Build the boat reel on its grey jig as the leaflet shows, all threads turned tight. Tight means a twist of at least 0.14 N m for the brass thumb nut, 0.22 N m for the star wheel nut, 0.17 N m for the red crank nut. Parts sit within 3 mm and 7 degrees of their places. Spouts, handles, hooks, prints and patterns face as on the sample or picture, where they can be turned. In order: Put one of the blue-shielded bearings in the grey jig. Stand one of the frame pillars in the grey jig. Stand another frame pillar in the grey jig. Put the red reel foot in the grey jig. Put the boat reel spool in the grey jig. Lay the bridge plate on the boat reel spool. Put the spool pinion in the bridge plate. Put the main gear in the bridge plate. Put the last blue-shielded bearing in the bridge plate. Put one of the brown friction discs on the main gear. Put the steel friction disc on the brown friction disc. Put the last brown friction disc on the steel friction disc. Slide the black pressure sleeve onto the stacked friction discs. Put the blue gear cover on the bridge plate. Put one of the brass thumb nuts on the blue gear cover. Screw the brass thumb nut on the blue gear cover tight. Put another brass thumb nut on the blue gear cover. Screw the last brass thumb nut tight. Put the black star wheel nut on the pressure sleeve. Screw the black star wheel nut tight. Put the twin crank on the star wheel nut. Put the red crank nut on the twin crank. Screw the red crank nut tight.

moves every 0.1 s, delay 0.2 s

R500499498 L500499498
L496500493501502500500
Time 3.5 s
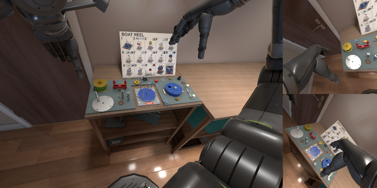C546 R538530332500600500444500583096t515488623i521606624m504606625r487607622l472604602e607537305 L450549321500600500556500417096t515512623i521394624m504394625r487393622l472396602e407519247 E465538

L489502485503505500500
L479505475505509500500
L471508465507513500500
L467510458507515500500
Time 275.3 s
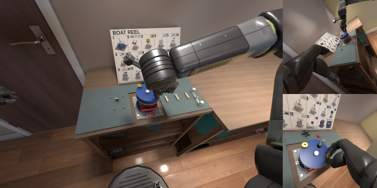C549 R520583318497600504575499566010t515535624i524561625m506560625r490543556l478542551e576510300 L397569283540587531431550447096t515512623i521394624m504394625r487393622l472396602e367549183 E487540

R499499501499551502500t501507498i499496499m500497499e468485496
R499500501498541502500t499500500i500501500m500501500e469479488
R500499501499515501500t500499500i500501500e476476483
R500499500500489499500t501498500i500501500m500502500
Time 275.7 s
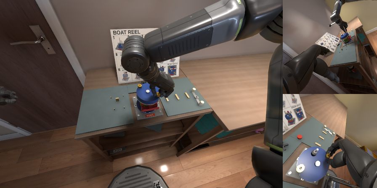C549 R520583319497600505600503505012t514534624i524562626m506560625r490543556l478542551e563502297 L397569283540586531431550447096t515512623i521394624m504394625r487393622l472396602e367549183 E487540

R501499499501465498500t501498500i500502500m500502500
R501499499501451498500t500495500i500504500m500505500r500500501
R502499500501444498500t500494500i500505499m501506500r500497503l500499501e534505498
R502499499502442497500i500502500m501505500r500498506l501498505
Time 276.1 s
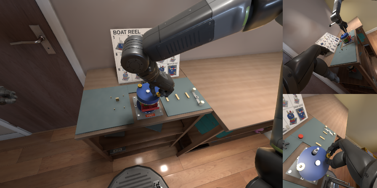C549 R520582319497600504589500546020t515530624i524566626m506565625r490542556l478542551e564497293 L398569283540586531431550447096t515512623i521394624m504394625r487393622l472396602e368549183 E487540

R502500499502442497500m500502500r500499504l500499504e554520501
R501499499502442498500r500500506l501499506
R502500500502443498500m500499500
R502499500502442498500r500500504l501499503
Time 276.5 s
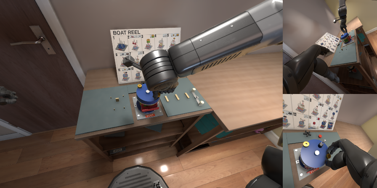C549 R520583319498600504540497591026t515527624i524567626m506568625r490540562l478540556e583503293 L397569284540586531432550447096t515512623i521394624m504394625r487393622l472396602e367549183 E487540

R502499499502443497500e565544482
R502499500502443497500l500500501
R503500501501448498500
R502499501501453499500
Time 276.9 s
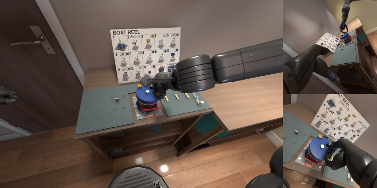C549 R520583318498600505466495594025t515527624i524567626m507568625r490540566l479539559e607518286 L397569283540586531431550447096t515512623i521394624m504394625r487393622l472396602e367549183 E487540

R502499501501456499500
R501499501501457499500
R501499501501458498500e507519501
R501500501501458498500
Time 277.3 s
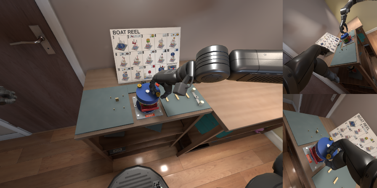C549 R520582318498600504414496552025t515527624i524567626m507568625r490540566l478539559e617528280 L397569283540586531431550447096t515512623i521394624m504394625r487393622l472396602e367549183 E487540

R501500501502456498500
R501500501502454498500
R500499501501450498500
R500499501501446498500
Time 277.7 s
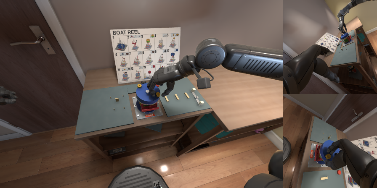C549 R521583319498600505400498496025t515527624i524567626m507568625r490540566l478539559e615534284 L397569283540586531431550447096t515512623i521394624m504394625r487393622l472396602e367549183 E487540

R500499501501442498500e466501533
R500500500502441498500
R500499500502441497500
R500500500502442497500e455497529
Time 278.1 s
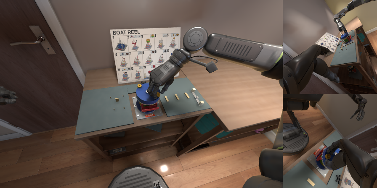C549 R520583319497600505430501429025t515527624i524567626m507568625r490540566l478539559e604535296 L397569284540587531431550447096t515512623i521394624m504394625r487393622l472396602e367549183 E487540

R500499500502442497500
R500499500502442497500i500498500e455494521
R500499499502448497500t500503501i500494500m500495501
R500499499501458497500
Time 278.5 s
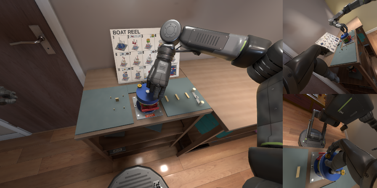C549 R520582319497600505490504401025t515527624i524567626m507568625r490540566l478539559e587534306 L397569283540587531431550447096t515512623i521394624m504394625r487393622l472396602e367549183 E487540

R501499499501473498500t500504500i500494500m500495500
Rt500506500i500499500m500493500
Rm500494499
Rt500505500m500499499
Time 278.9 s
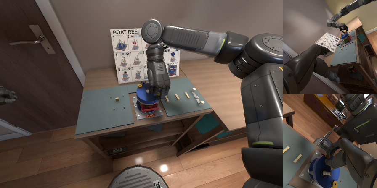C549 R520582319498600505531505405015t515531625i524562626m507562626r490540566l478539559e579534309 L397569283540586531431550447096t515512623i521394624m504394625r487393622l472396602e368549183 E487540

Rt500506498i499494499m499496498
R502500500500504500500t501513495i498490497m499492496r500500497l501500498
R502500500500514501500t502518493i498487496m499488495e509497496
R502500500500528502500t502514495i498490497m500491496r500500497l501500497
R502499500499543502500t502516494i498490496m500491496r500500497
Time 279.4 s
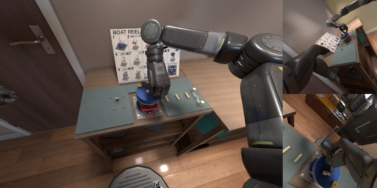C549 R520582319498600505528505404012t515534624i524561626m506560625r490540564l479539558e580534309 L397569283540586531431550447096t515512623i521394624m504394625r487393622l472396602e368549183 E487540

R502500500499553503500t503518494i498489496m500490496l501500498e538503484
R502499500499558503500t504520493i498489496r500500497l500500498
R502499499499559503500l500500498e547501473
R502499499498558503500m499489495r500501497l500500498
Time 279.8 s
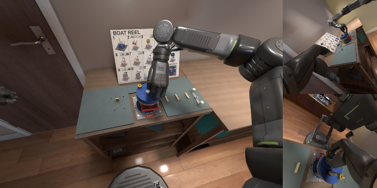C549 R520582319498600505462504408010t514535624i525560625m507559625r490540561l479539555e593534303 L397569283540586531432550447096t515512623i521394624m504394625r487393622l472396602e367549183 E487540

R502499498499558504500i497489496r500501497l500501498e543501468
R502499498499558504500
R501499498499558504500e535497465
R501499498499553503500t505519493r500501499l500501499e525491470
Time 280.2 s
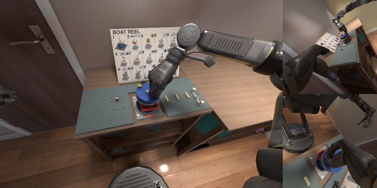C549 R521583319498600505408500460010t514535624i524560625m506559625r490541557l478540553e609535292 L397569284540586531431550447096t515512623i521394624m504394625r487393622l472396602e367549183 E487540

R500499498499549503500
R500499498499545503500e511487481
R500499498499544503500r500501499l500501499
R500500498499542502500
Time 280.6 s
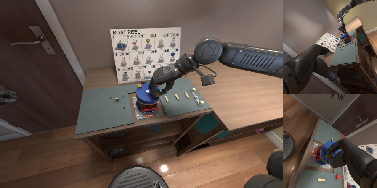C549 R521583319498600505402497519010t514534624i524560625m506559625r490542557l478541552e617532282 L397569283540586531431550447096t515512623i521394624m504394625r487393622l472396602e367549183 E487540

R500500498499543502500e495498505
R499500498499544502500e489500514
R499500499499547502500
R499500499499550502500
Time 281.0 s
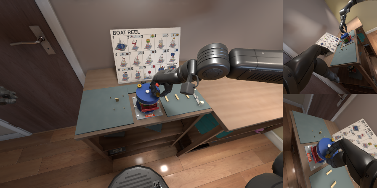C549 R520583319497600505433495574010t513535624i524560625m506559625r490542556l478542551e616530282 L397569284540587531431550447096t515512623i521394624m504394625r487393622l472396602e367549183 E487540

R499499499499554502500e454470530
R499499499499556502500
R499500499498558502500e437468529
R498500500498558502500
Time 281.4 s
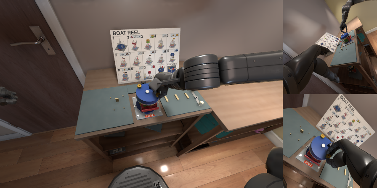C549 R520583319497600505486495599010t514535624i524560625m506559625r490543556l478542551e601521293 L397569284540587531431550447096t515512623i521394624m504394625r487393622l472396602e367549183 E487540

R499499500498559502500e439480520
R499500500499558501500t506519493e443477511
R499500500498558501500e446471501
R499499500498558502500e453474496
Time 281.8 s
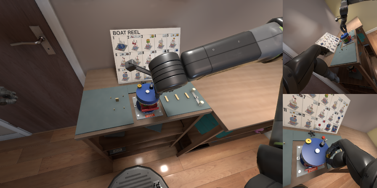C549 R520583319497600504559498580010t514535624i524560625m506559625r490543556l478542551e579512300 L397569284540587531431550447096t515512623i521394624m504394625r487393622l472396602e367549183 E487540

R499499501498556503500t503513496i498492498m500493498e463482496
R499500501499547502500t500503499i500498499m500498499e470484494
R499500501499532501500t499499500i500501500m500501500e470476485
R500499500500505500500t500498500m500501500e481477483
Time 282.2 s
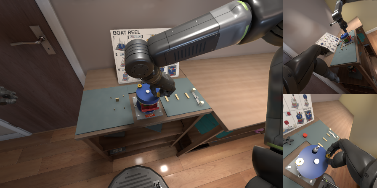C549 R520583319498600505599502512011t514534624i524561626m506560626r490543556l478542551e565503299 L397569284540586531431550447096t515512623i521394624m504394625r487393622l472396602e367549183 E487540

R500499499500479499500t501498500i500502500m500501500e497485487
R501499498501458499500t501497500i500502500m500502500
R501500499501447498500t501495500i500505499m500506499r500499502l500499501
R501500499501443498500t501495500i499505499m501507499r500497503l501498505e538507499
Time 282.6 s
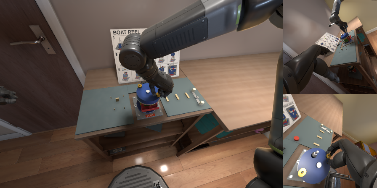C549 R520583319498600505598501519015t514532624i524563626m506562626r490543556l478542551e563497293 L398569283540586531432550447096t515512623i521394624m504394625r487393622l472396602e368549183 E487540

R501499499501442497500i499503500m501505500r500498506l500499503
R502499499502442498500m500501500r500499504l501499505e558526501
R502499500502442498500r500500503l501499504
R503500500502443498500m500499500r500500502
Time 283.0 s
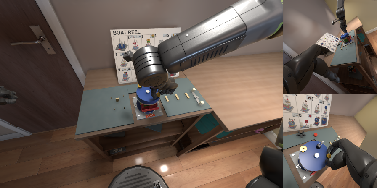C549 R520583319498600504550498586026t515527624i523568625m506569625r490540561l478540555e580501292 L398569284540586531432550447096t515512623i521394624m504394625r487393622l472396602e368549183 E487540

R502499500502443497500r500500502l500499502e567539484
R502499499502443497500r500500502l500500502
R502499500502445498500r500500502
R502499501502449498500r500500502
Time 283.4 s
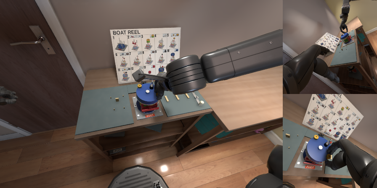C549 R520583318498600504486496599026t515527624i523567625m506568625r490540564l479539559e604516287 L397569284540586531432550447096t515512623i521394624m504394625r487393622l472396602e367549183 E487540

R502500501501454499500
R501500501501457499500
R501499501501458499500e510522497
R501499502501458498500
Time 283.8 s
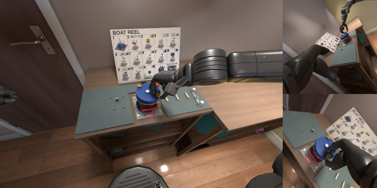C549 R520583318498600505424495564026t515527624i523567625m506568625r490540566l479539560e616527281 L397569283540586531431550447096t515512623i521394624m504394625r487393622l472396602e367549183 E487540

R502500501501457498500
R501499501501455498500
R501499500501453498500
R500499501502448498500
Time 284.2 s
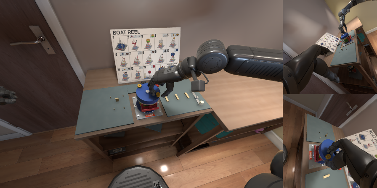C549 R521583319498600505402497521026t515527624i523567625m506568625r490540566l479539560e616533283 L397569283540586531431550447096t515512623i521394624m504394625r487393622l472396602e367549183 E487540

R500500501502444498500
R500500501502442498500e464499533
R500500500501442497500
R500499500502441497500
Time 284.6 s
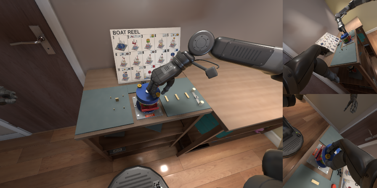C549 R520583319498600505416501446026t515527624i523567625m506568625r490540566l479539560e606535294 L397569283540587531431550447096t515512623i521394624m504394625r487393622l472396602e367549183 E487540

R499499499502442497500e455499528
R500499500502442497500
R500499500502444497500t500502500i500497500m500497500e457494519
R501499500501452497500t500504500i500495500m500496500
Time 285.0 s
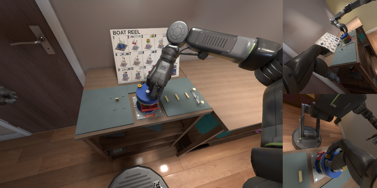C549 R520583319497600505469504405026t515527624i523567625m506568625r490540566l479539560e590535305 L397569283540587531431550447096t515512623i521394624m504394625r487393622l472396602e367549183 E487540

R501499499501463498500i500495500m500496500
R501500499501479499500t500503500i500495500m500495500
Rt500503500i500500499m500495500
Rm500495500
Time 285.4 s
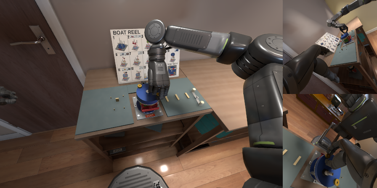C549 R520583319497600504530505405017t515531624i524563626m506563625r490540566l479539560e580534309 L397569283540586531431550447096t515512623i521394624m504394625r487393622l472396602e368549183 E487540

Rt500503501i500501500m500501500
Rt500499500m500499499
R502499500500508500500t501507498i500496499m500495498r500501499l500500499
R502499500500519500500t501514495i499492498m500491497r500500497l501500497e510498496
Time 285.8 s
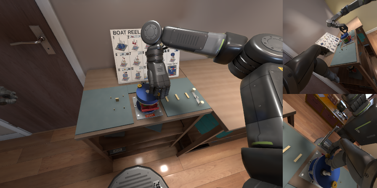C549 R520583319497600505531505405015t515532625i524564625m506562626r490540566l479539560e579534309 L397569284540586531431550447096t515512623i521394624m504394625r487393622l472396602e367549183 E487540

R502499500499535501500t501513496i499493498
R502499500499547502500t502514495i499494498m499492496r500500497l501500497e533499486
R503499499499556503500t502515495i499492498m499490496r500500497l500500498
R503499499499558503500t503517493i498492497m499490495r500500497l500500498
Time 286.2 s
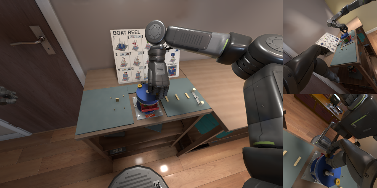C549 R520583320498600505500505400011t515534624i524562625m507560625r490540563l479539557e586535307 L397569284540586531432550447096t515512623i521394624m504394625r487393622l472396602e368549183 E487540

R502499499499559504500t503517494r500500497l500500498e547503472
R502499498499558504500t503518493i498491497m500489495r500500497l500501498
R502499498499558503500l500501498e542499467
R501499498499558503500
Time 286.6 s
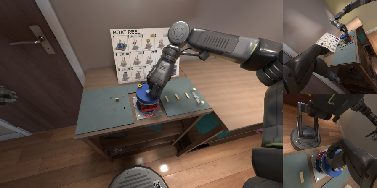C549 R520583319498600505431502428010t515535623i523562625m506559625r491540559l479539554e603535296 L397569283540586531431550447096t515512623i521394624m504394625r487393622l472396602e367549183 E487540

R501499497499556503500r499501499l500501498e531495467
R501499497499551503500e523489471
R500499497499547503500
R500499497499544502500t503518494r500501499l500501499
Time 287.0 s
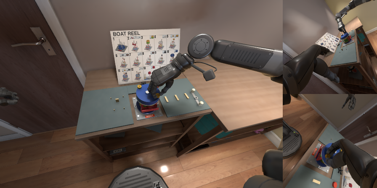C549 R520583320498600505400498495010t515535623i524561625m507559625r490540558l478541552e615534285 L397569284540586531431550447096t515512623i521394624m504394625r487393622l472396602e367550183 E487540

R500499497499542502500
R500499498499541502500
R499499498499543502500r500502499e493496508
R499499498499544502500
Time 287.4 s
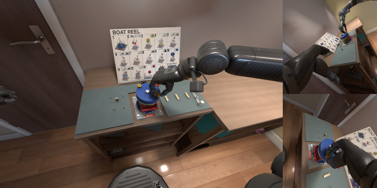C549 R521583319498600504414496551010t514535623i524561625m507559625r490541556l478542551e617529280 L397568283540587531431550447096t515512623i521394624m504394625r487393622l472396602e367549183 E487540

R499500498499548502500
R498500498499552502500
R498499499499555502500
R498499499499557502500e440468531
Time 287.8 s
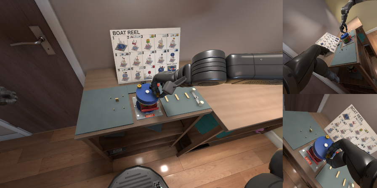C549 R520583319497600504467495594010t514535623i524561625m506559625r490543556l478542551e609525288 L397569284540587531431550447096t515512623i521394624m504394625r487393622l472396602e367549183 E487540

R498499500499558502500
R498499500499558501500
R498500500499558501500t505518493e441483519
R498500501498558502500e445476507
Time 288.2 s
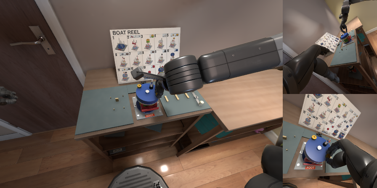C549 R520583319497600504532497595010t514535624i524561625m506559625r490543556l478542551e587515298 L397569284540587531431550447096t515512623i521394624m504394625r487393622l472396602e367549183 E487540

R499499501498558502500e450472498
R499499501499559502500t504517494e456477496
R499499501499553502500t502509498i499496499m500495498e466484496
R499500501499543502500t499500500i500499500m499500500e468477488
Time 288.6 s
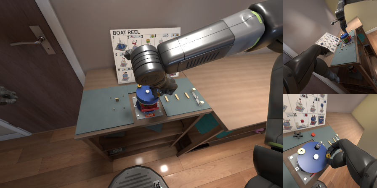C549 R520583319498600504589500546010t515535624i524561625m506559625r490543556l478542551e569506300 L397569284540587531431550447096t515512623i521394624m504394625r487393622l472396602e367549183 E487540

R500499501499521501500t499499500i500501500m500501500e474473482
R500499500500495500500t500498500i500502500m500502500
R501499499501469499500t501498500i500502500m501502500
R501500500501453498500t500497500i500503500m500503500e517493491
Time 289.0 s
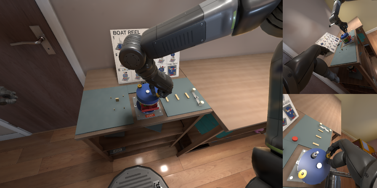C549 R520583319498600505600502501014t514533624i524563625m506561625r490543556l478542551e560498295 L397569284540586531431550447096t515512623i521394624m504394625r487393622l472396602e367549183 E487540

R502499500502445497500t500495500i500504500m500506500r500499502l500499501e529500495
R501499499501442497500i500503500m500505500r500498506l501498505e543513502
R502499499502443498500t501497500i500501500m500503500r500499504l500498504
R502500499502443498500t501498500r500497504l501498506
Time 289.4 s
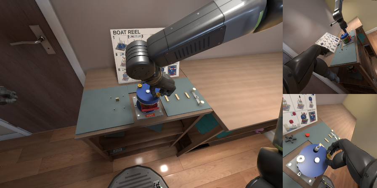C549 R520583319498600505581499559022t514529624i524567625m506566625r490542557l478541552e571498293 L398569284540586531431550447096t515512623i521394624m504394625r487393622l472396602e368549183 E487540

R502499499502443498500m500499500r500498504e562528491
R501499499501442497500l501500504
R502500500501443497500l500500502
R503499500502445498500r500500502
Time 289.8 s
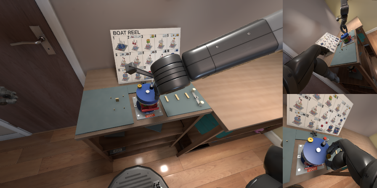C549 R520583318498600504517496598026t515527624i524567625m506568625r490539563l479539558e594509290 L397569284540586531432550447096t515512623i521394624m504394625r487393622l472396602e367549183 E487540

R503499500502448498500r500501501
R502499501501453499500r500501501e535527479
R501500501501455498500r500501501
R501499502501457499500e517523492
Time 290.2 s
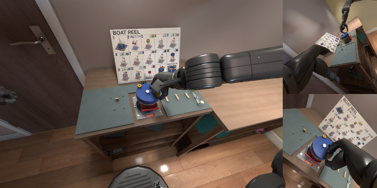C549 R520583318498600505448495585025t515527624i524567625m506567625r490540565l478539560e612522282 L397569284540586531431550447096t515512623i521394624m504394625r487393622l472396602e367549183 E487540

R501499501501458498500e511530502
R502500501501458498500
R502500501501456498500
R501499501501455498500
